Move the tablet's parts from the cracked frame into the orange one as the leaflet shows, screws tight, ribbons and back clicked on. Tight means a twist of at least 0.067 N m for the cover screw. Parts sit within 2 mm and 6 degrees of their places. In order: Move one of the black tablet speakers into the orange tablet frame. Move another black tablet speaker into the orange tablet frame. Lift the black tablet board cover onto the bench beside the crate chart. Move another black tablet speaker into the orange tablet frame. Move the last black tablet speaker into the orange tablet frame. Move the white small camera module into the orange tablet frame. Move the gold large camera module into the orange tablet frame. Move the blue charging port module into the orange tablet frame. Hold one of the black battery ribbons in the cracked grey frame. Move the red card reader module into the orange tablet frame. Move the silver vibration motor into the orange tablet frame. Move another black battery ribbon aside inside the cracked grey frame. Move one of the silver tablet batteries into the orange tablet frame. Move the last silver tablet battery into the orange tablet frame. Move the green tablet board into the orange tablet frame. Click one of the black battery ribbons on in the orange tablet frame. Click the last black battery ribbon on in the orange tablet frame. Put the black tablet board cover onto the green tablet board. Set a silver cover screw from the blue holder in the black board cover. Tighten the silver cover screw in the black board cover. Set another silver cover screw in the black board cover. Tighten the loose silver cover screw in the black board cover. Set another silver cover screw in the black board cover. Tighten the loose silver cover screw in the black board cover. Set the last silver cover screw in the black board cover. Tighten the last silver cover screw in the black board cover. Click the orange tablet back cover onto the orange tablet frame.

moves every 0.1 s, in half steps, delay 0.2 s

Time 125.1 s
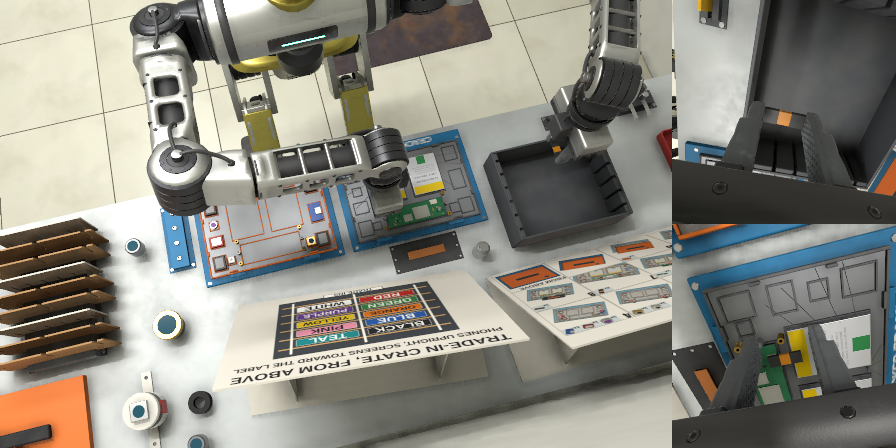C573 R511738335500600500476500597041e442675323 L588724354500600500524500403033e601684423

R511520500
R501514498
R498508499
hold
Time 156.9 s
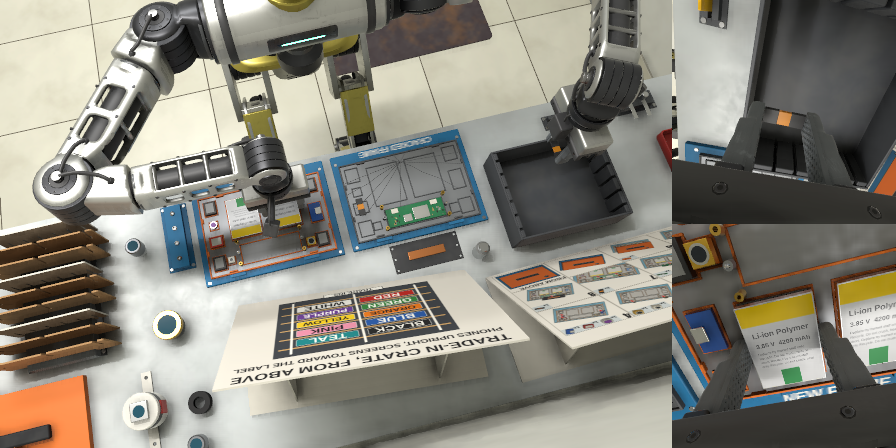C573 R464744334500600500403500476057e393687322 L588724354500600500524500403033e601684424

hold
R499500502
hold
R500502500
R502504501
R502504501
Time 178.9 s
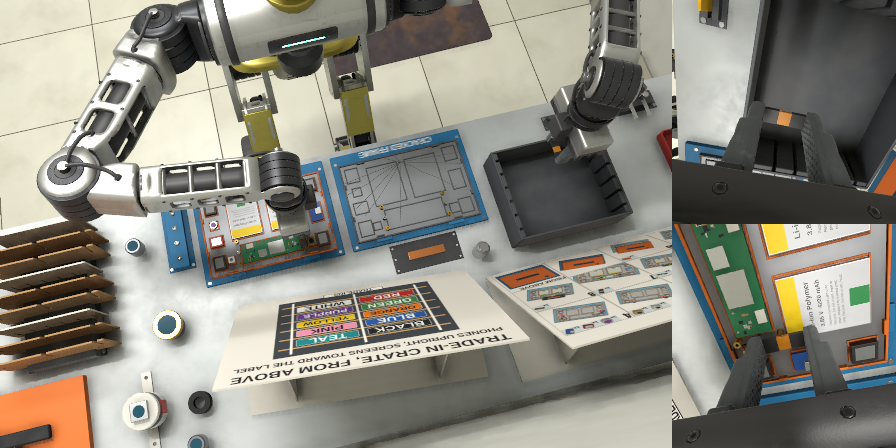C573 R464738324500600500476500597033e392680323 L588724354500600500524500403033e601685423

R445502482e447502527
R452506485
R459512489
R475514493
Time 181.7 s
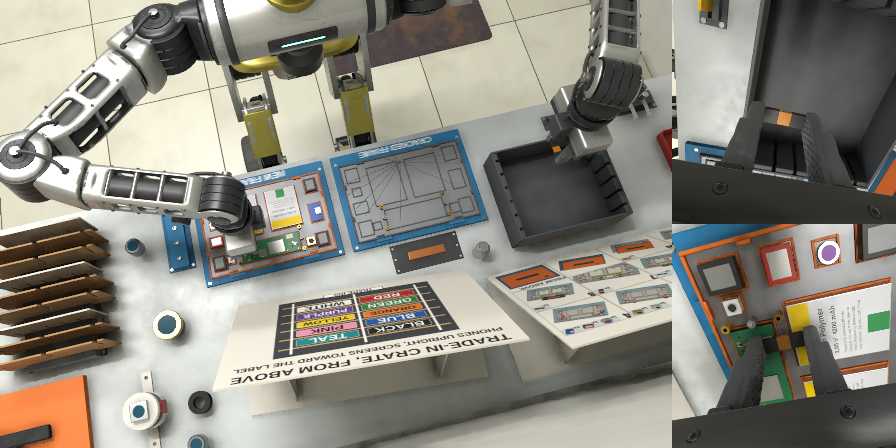C573 R448744319500600500476500597033e377684330 L588724354500600500524500403033e601684423

hold
hold
R500504500
hold
R500500500
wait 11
R500498500
hold
R500500500
hold
hold
hold
hold
hold
R500500500500500500514
R500500500500500500507
hold
hold
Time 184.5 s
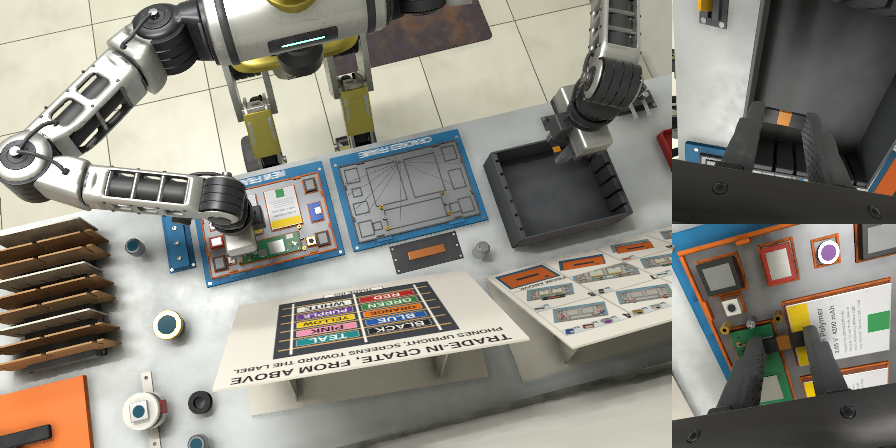C573 R448744319500600500476500597046e377684330 L588724354500600500524500403033e601684423

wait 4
R500494500
R498486499
R494474499
R486466498500500500478
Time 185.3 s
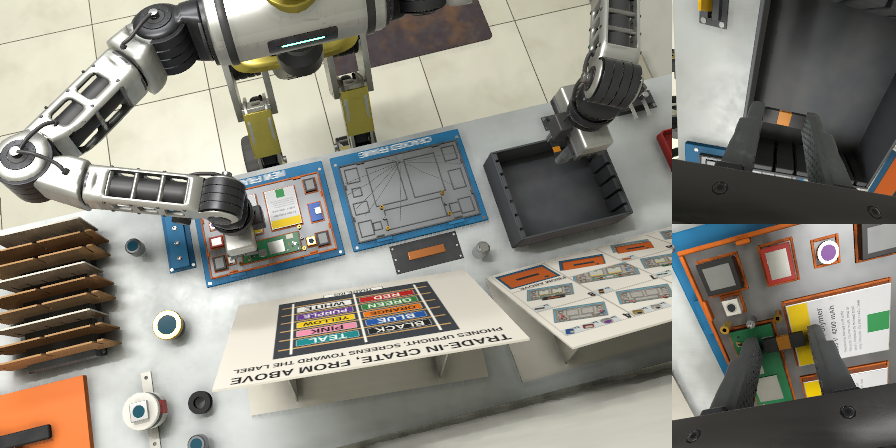C573 R448743319500600500476500597040e377684331 L588724354500600500524500403033e601684423

R470464493
R453466488
R441470489
R435476493
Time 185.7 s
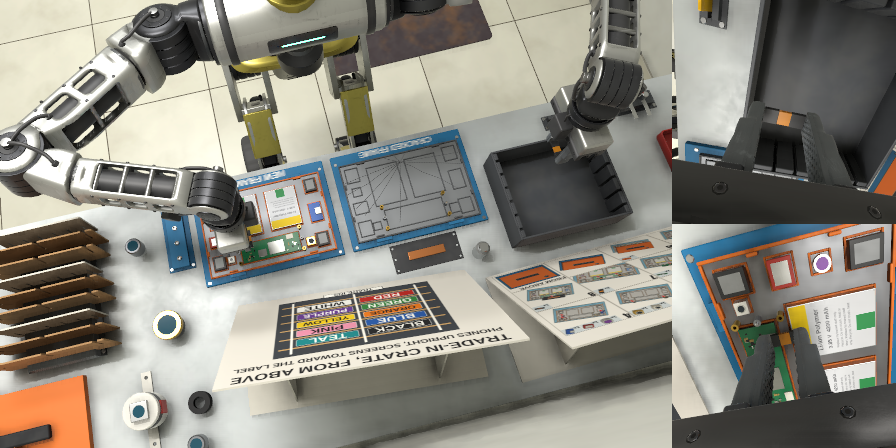C573 R443736318500600500476500597018e372682335 L588724354500600500524500403033e601684423

R427478496
R419478499
R410480500
R402484500
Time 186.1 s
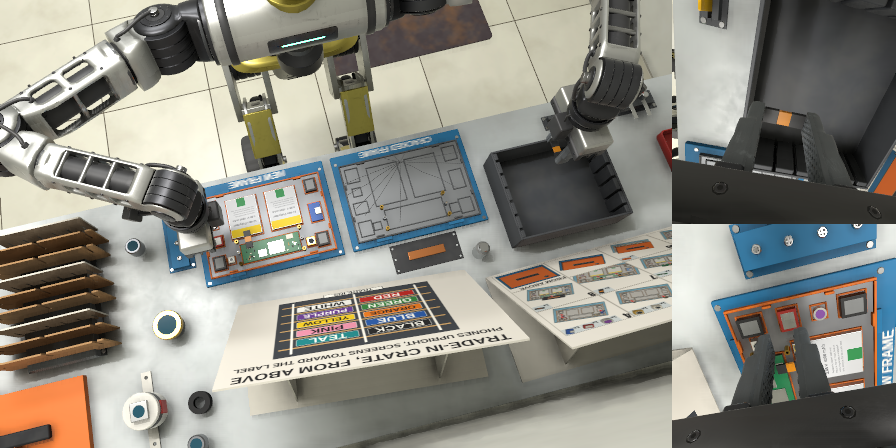C573 R429730316500600500476500597018e361684346 L588724354500600500524500403033e601684423

R402488500
R407494503
R424496504
R444498504
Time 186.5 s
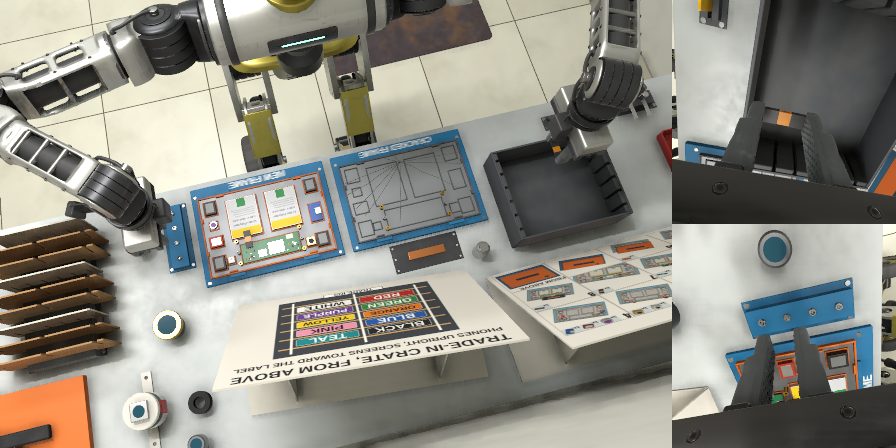C573 R408727317500600500476500597018e351689361 L588724354500600500524500403033e601684423

R470500500
hold
hold
hold
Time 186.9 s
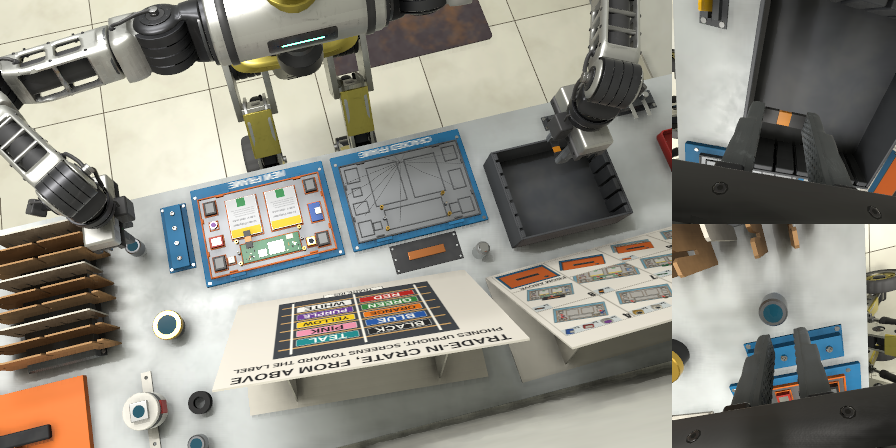C573 R398727317500600500476500597018e349691367 L588724354500600500524500403033e601684423

L483500495
L463500490
R500500500 L441500485
L425502482
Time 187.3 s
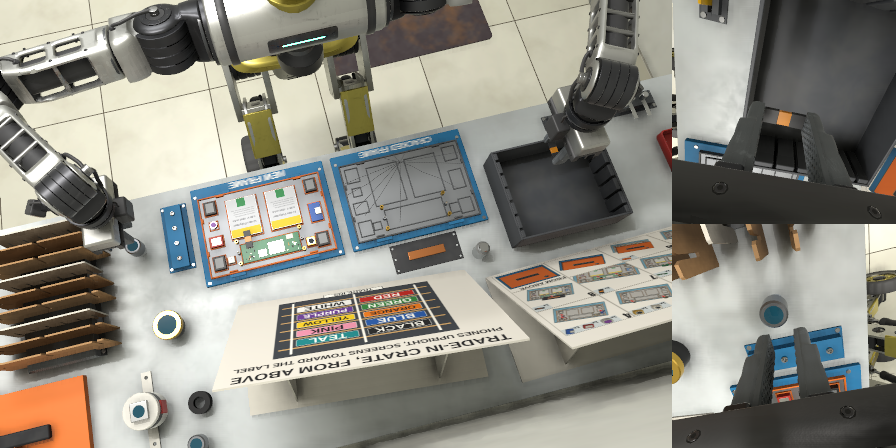C573 R398727317500600500476500597018e349691366 L584724353501600500524500403033e601683422

L418502479
L416502478
L418502477e488466449
L418502479
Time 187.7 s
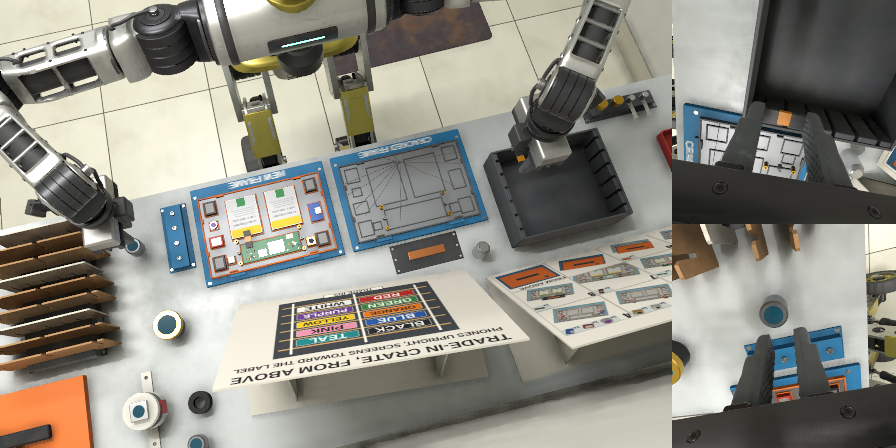C573 R398727317500600500476500597018e349691366 L567724349501600500524500403033e600678412

L418500477
L416502478
L411504478e468466433
L409504479
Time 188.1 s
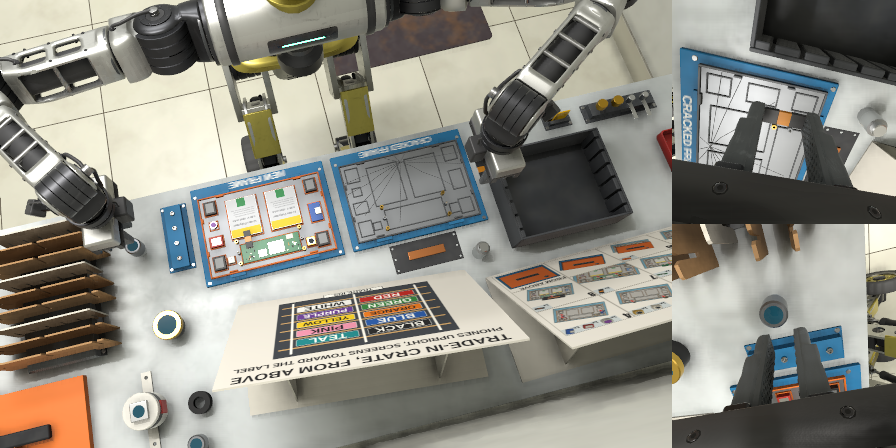C573 R398727317500600500476500597018e349691366 L549724344501600500524500403033e595671399

L409506479
L408508477
L407510474
L406512476e438480429
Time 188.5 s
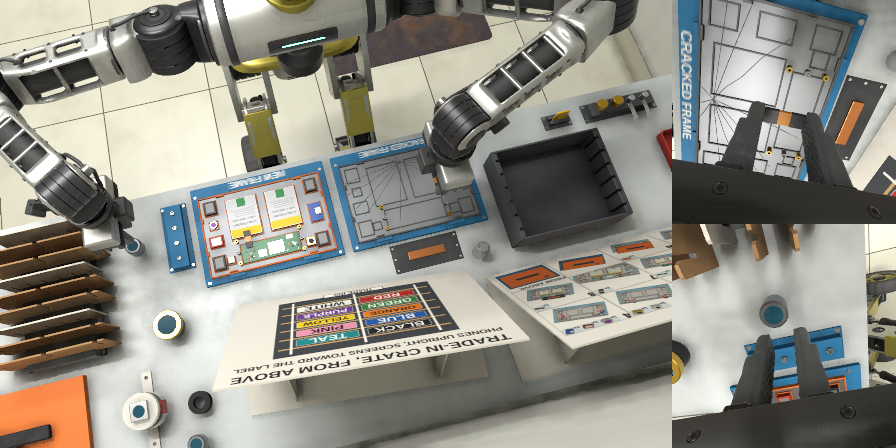C573 R398727317500600500476500597018e349691366 L529726339501600500524500403033e586665383

L408514477
L410514476
L412514476
L413514479
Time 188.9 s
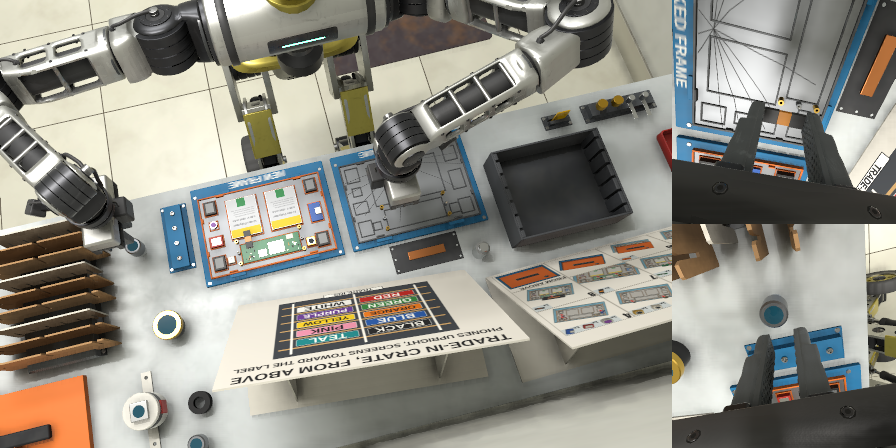C573 R398727317500600500476500597018e349691366 L509729334501600500524500403033e571662368

L418514479e431498454
L422514479499500502500
L426516480
L429516482
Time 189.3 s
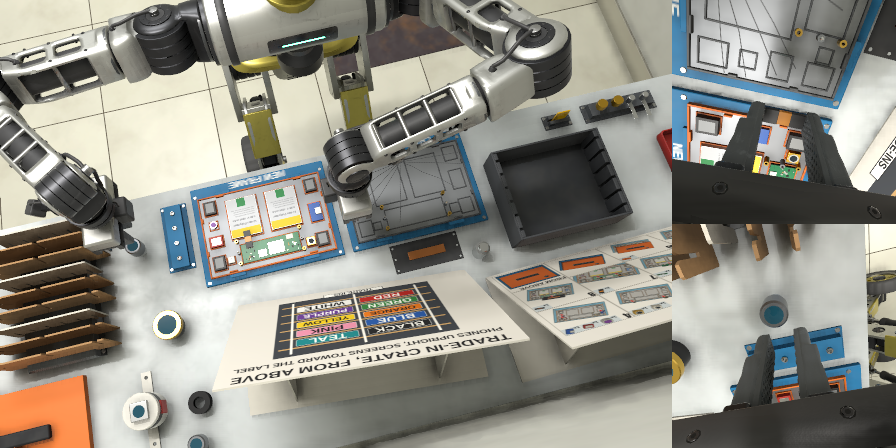C573 R398727317500600500476500597018e349690366 L491732329500600500524500403033e556662358

L436516482
L439516484
L443516486
L449516486
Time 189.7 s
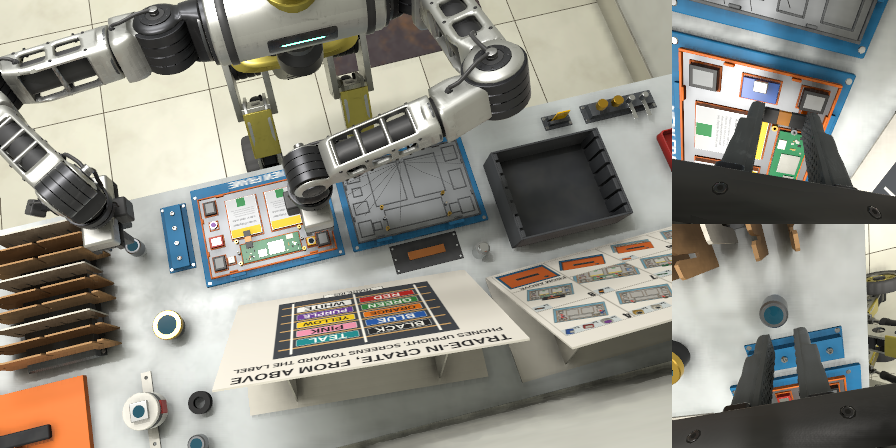C573 R398727317500600500476500597018e349690366 L476736325500600500524500403033e543665352

L457516488
L465516489
L481516494
L492514499
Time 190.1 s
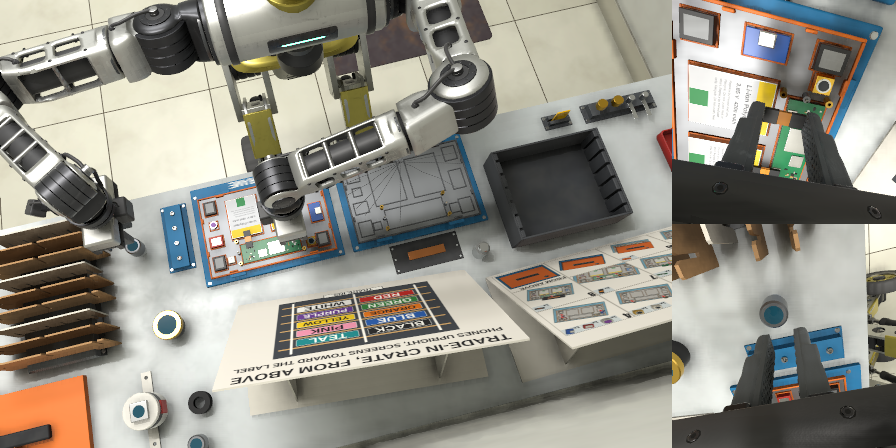C573 R398727317500600500476500597018e349690366 L467739323500600500524500403033e533668349

L497512501
L500508500
L502504501
hold
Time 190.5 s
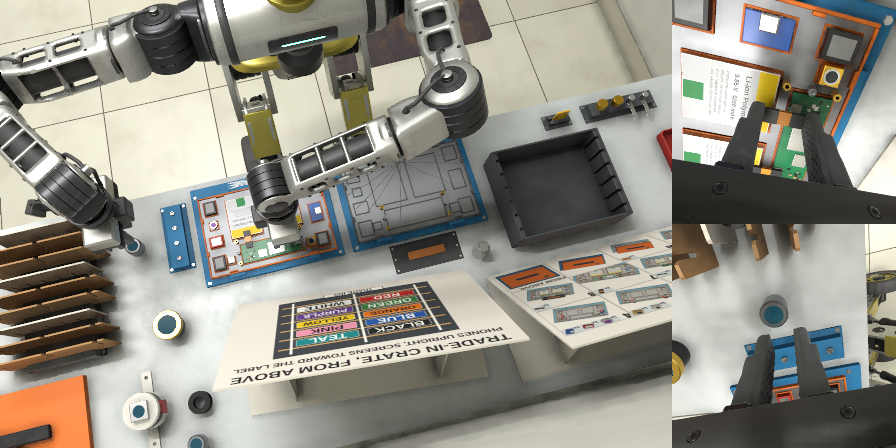C573 R398727317500600500476500597018e349690366 L466741323500600500524500403033e532670348

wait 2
L500500500
L499502502
L501502503
L500504504e499494502
hold
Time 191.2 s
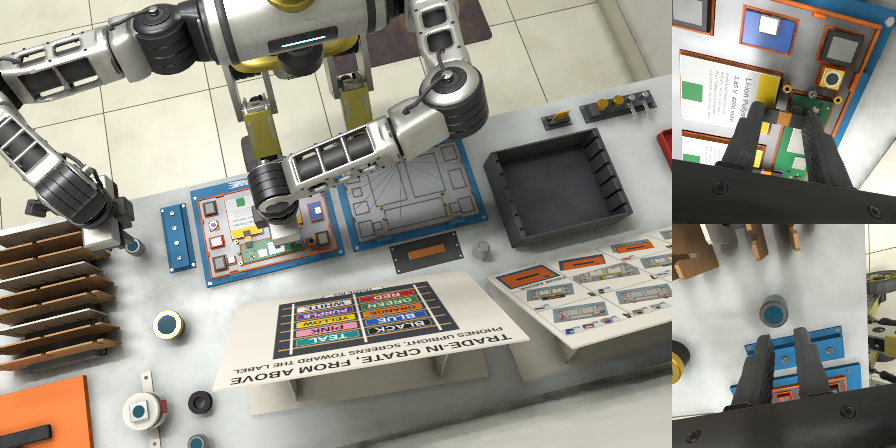C573 R398727317500600500476500597018e349690366 L467742323500600500524500403033e532670348

L499504502
L499504502
L499504502
hold
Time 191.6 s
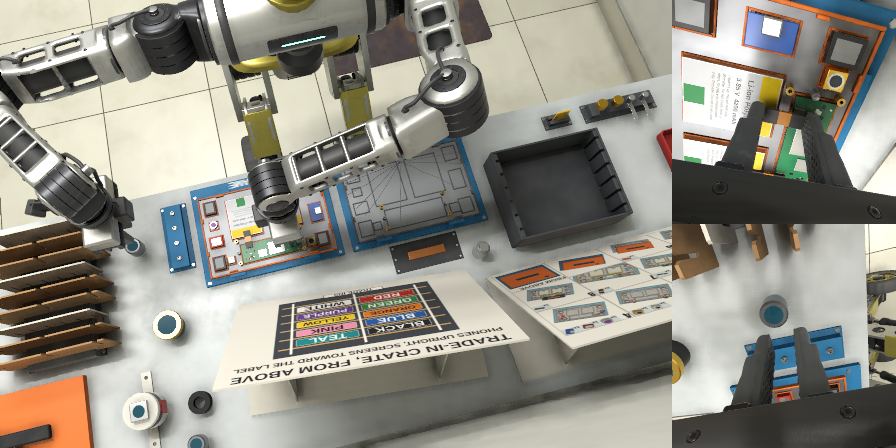C573 R398727317500600500476500597018e349690366 L467742324500600500524500403033e532669348

L500504500
hold
hold
hold
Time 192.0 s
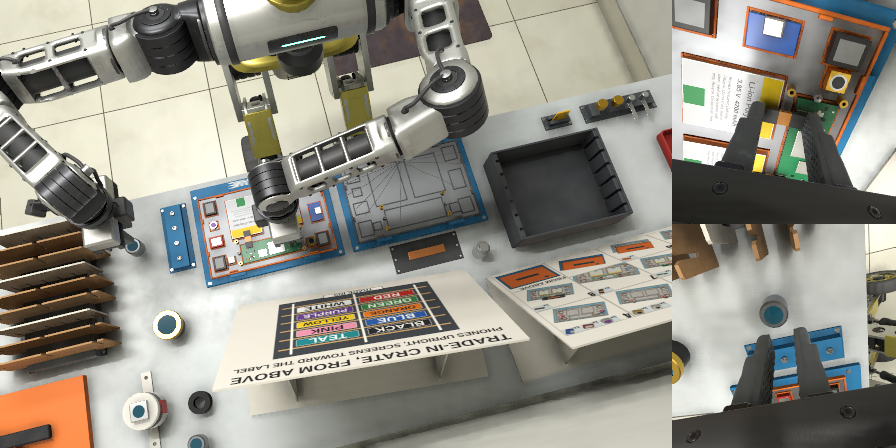C573 R398727317500600500476500597018e349690366 L466743324500600500524500403033e532669348

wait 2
L500500500
hold
L500502500
hold
L500502500
L500502500
hold
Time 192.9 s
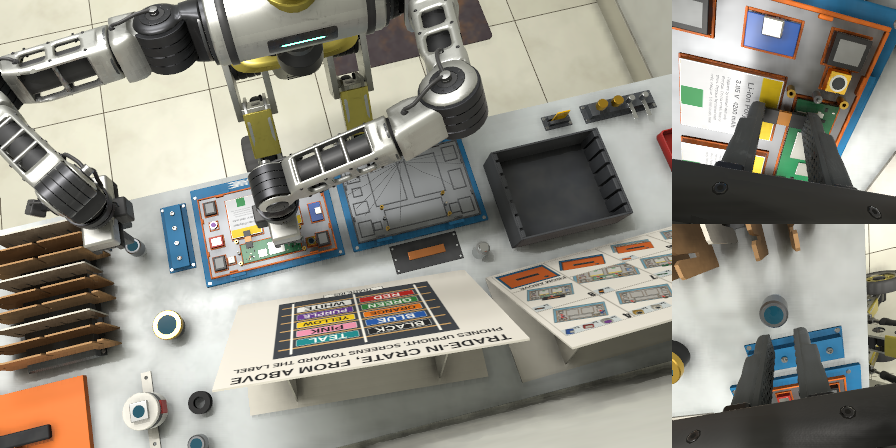C573 R398727317500600500476500597018e349690366 L466744324500600500524500403033e532670348

L501502498
hold
L500504500
hold
L500504500
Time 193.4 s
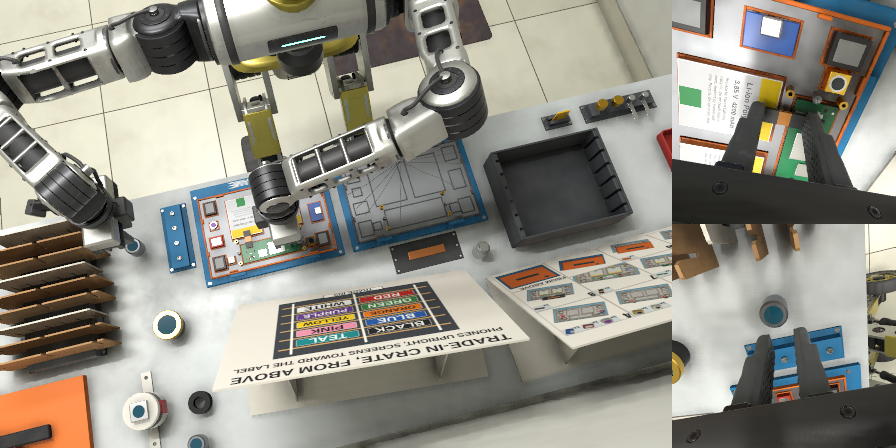C573 R398727317500600500476500597018e349690366 L466744323500600500524500403033e532670348

hold
L500500500
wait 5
L500500500500500500514
L500500500500500500507
hold
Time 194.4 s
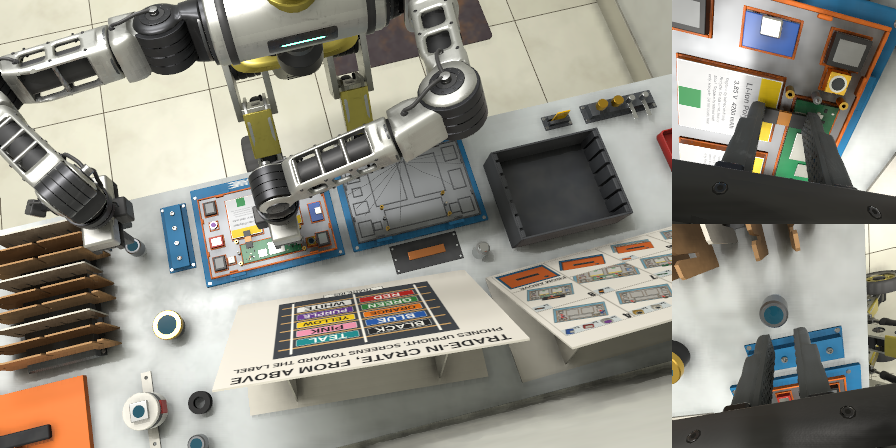C573 R398727317500600500476500597018e349690366 L466744323500600500524500403048e532670348

hold
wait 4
L500492500
L502484501
L509476500
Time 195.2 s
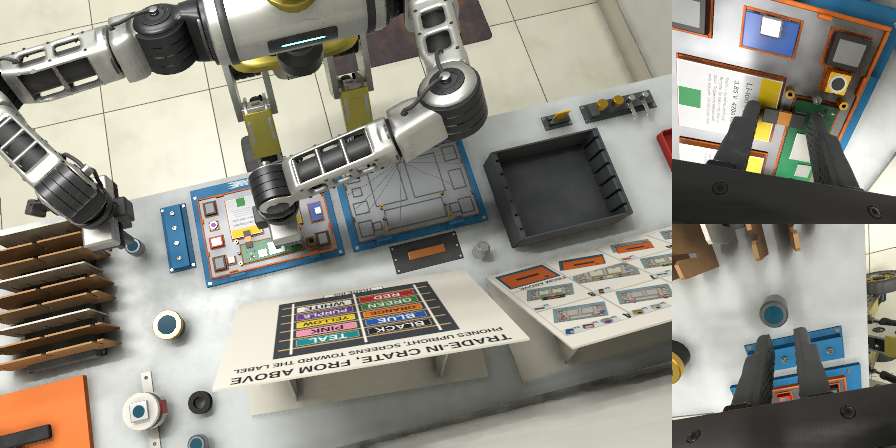C573 R398727317500600500476500597018e349690366 L466743323500600500524500403040e532670348

L519472497
L542476494
L565486492
L584494487
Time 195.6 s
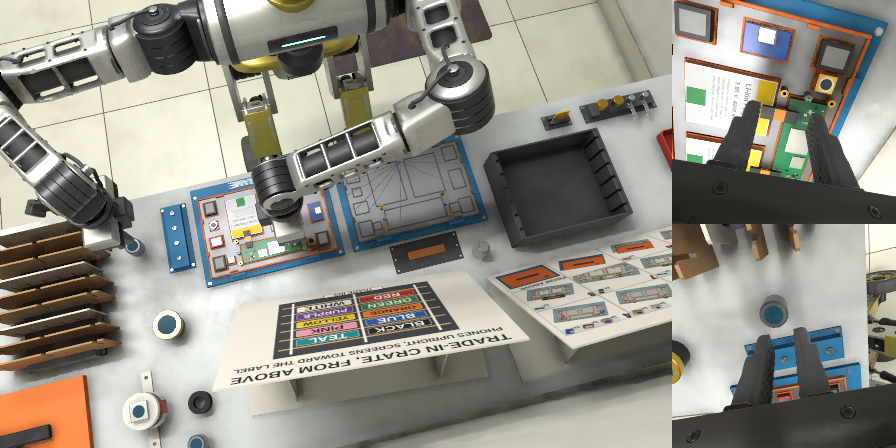C573 R398727317500600500476500597018e349690366 L471738323500600500524500403040e537667350

L594498485500500500487
L599500485
L599502485
L603504484
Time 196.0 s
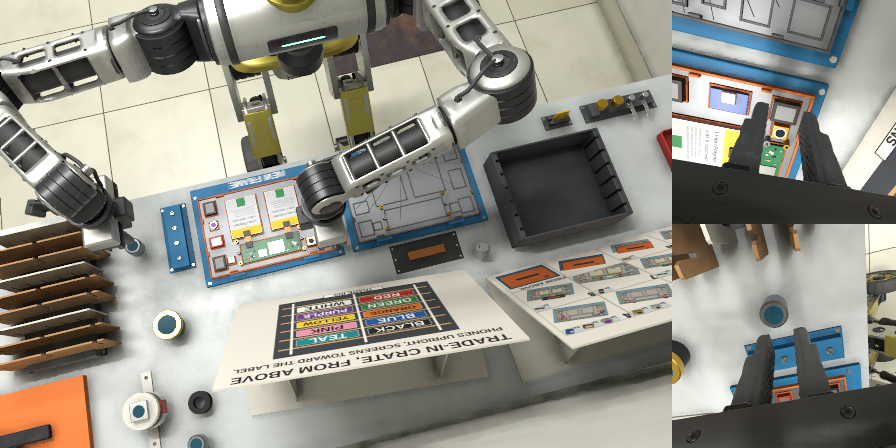C573 R398727317500600500476500597018e349690366 L491737320499600499524500403027e553667354

L606502483e569502537
L604500483
L597498484
L586500488
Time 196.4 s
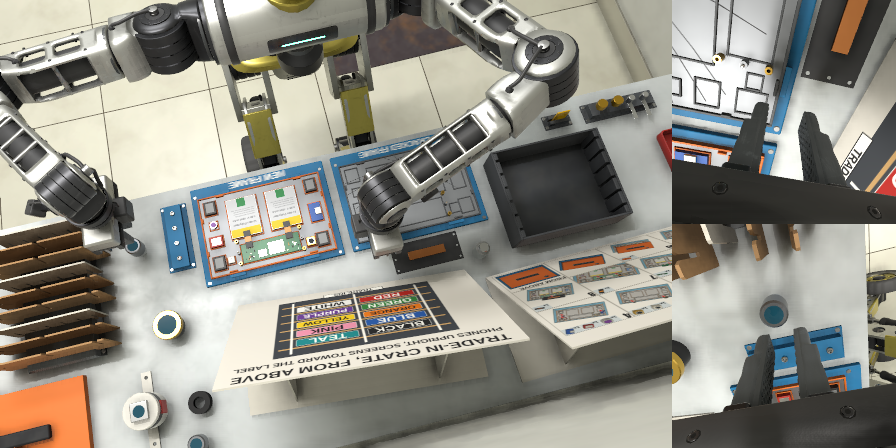C573 R398727317500600500476500597018e349690366 L515737316499600500524500403027e568668362

L572504490
L556516492
L543528493
L524530495
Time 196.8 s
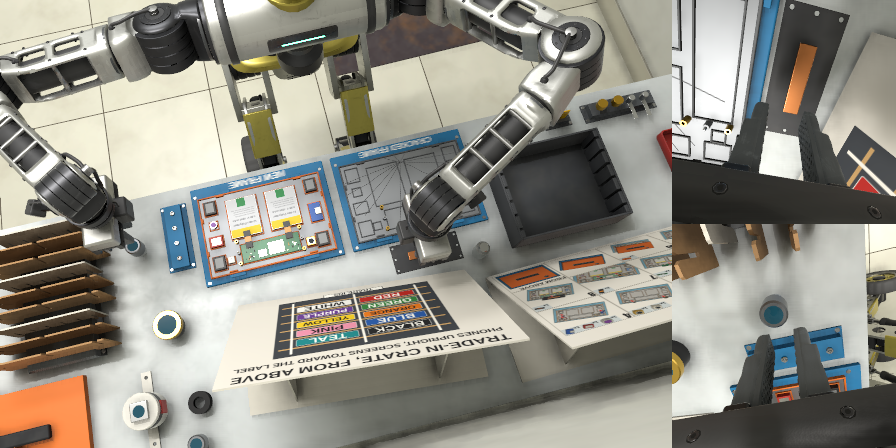C573 R398727317500600500476500597018e349690366 L529739314499600500524500403027e576671367

L507524499
L500514500
L499510502
hold
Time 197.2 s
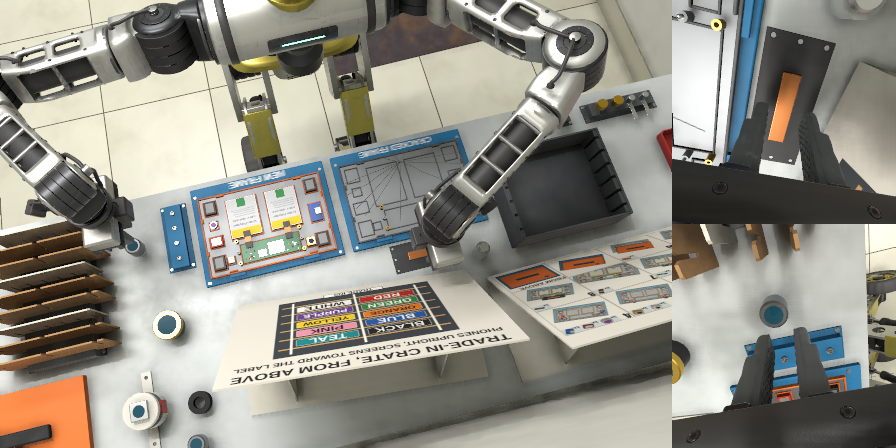C573 R398727317500600500476500597018e349690366 L532744314500600500524500403027e578674368

hold
hold
L499502497
L499504497
L498508499
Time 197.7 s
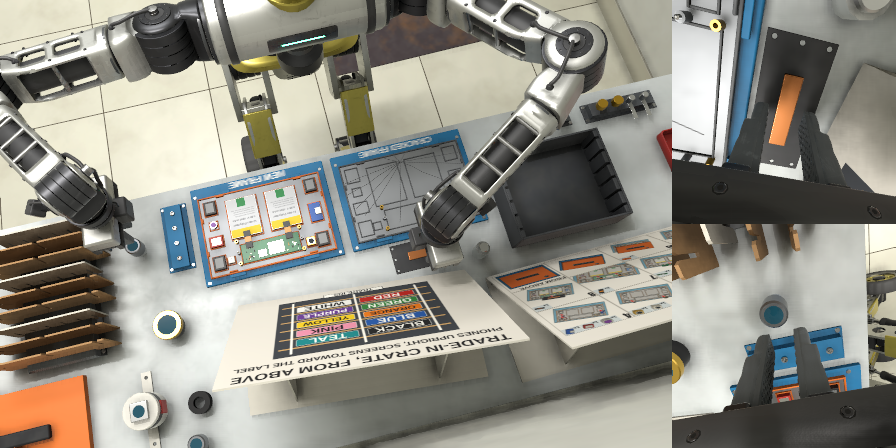C573 R398727317500600500476500597018e349690366 L532745314500600500524500403027e577674368

L498508499
L498510499
L500510500
L500508500
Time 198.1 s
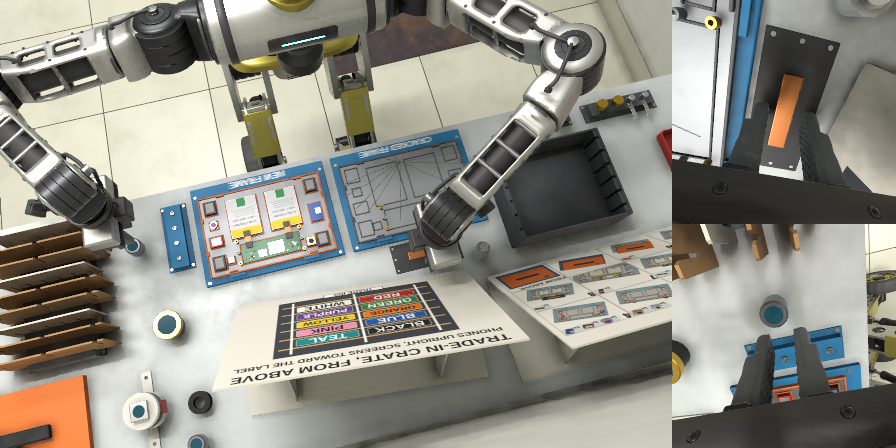C573 R398727317500600500476500597018e349690366 L531746313500600500524500403027e577675367

L500506500
L500506500
hold
hold
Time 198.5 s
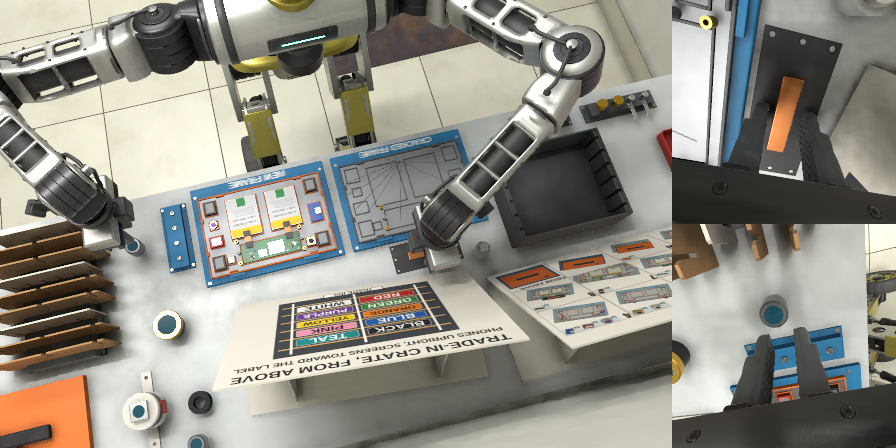C573 R398727317500600500476500597018e349690366 L531748313500600500524500403027e577676367

hold
hold
L500500500500500500484
hold
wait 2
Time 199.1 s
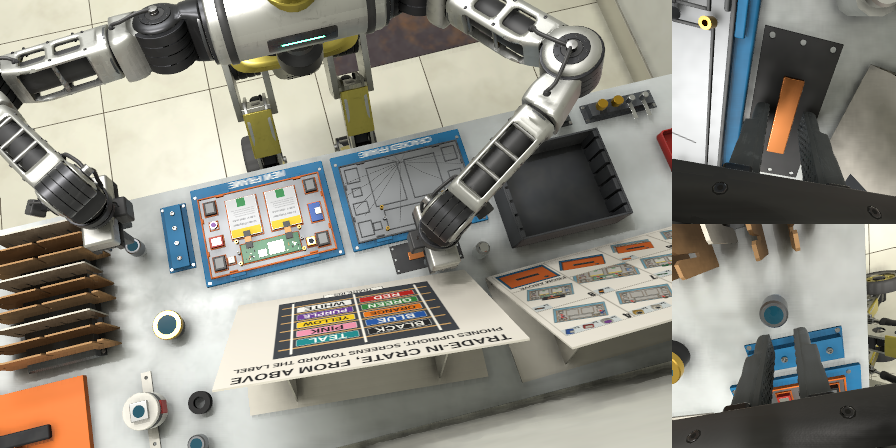C573 R398727317500600500476500597018e349690366 L531748313500600500524500403016e577676367

L500502500500500500495
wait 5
L500498500
L498492499
L498484499
L500478500
L496470500e495480502
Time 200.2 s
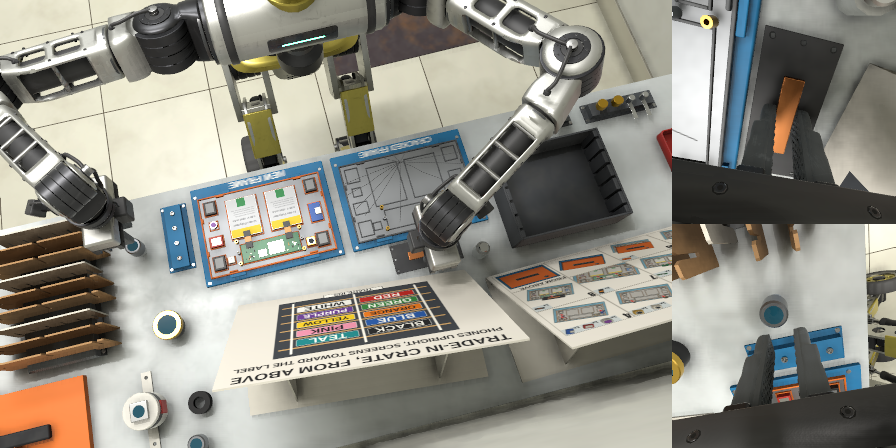C573 R398727317500600500476500597018e349690366 L531747313500600500524500403015e577675367

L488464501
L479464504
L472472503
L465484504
